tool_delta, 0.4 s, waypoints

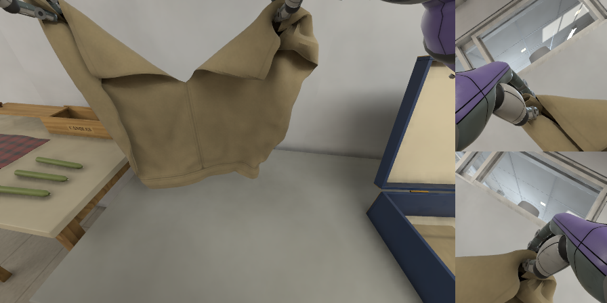R 89 -4 400, -10 64 76, -8 -77 64, 3, tips 16 41 123, 21 59 124, 4 59 125, -13 56 122. L -311 -3 410, 24 64 73, -20 77 -61, 0, tips 15 -43 123, 21 -57 125, 4 -56 124, -12 -52 122. Base. Head 3 36. Camera 538, 0 59 81, 100 0 0

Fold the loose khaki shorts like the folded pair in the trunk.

R496499503500500500497t500508497i499496499m500498499r500500500 L502498503500500500501t502493498i499508497m500501499r500499500 B500500500 E500501
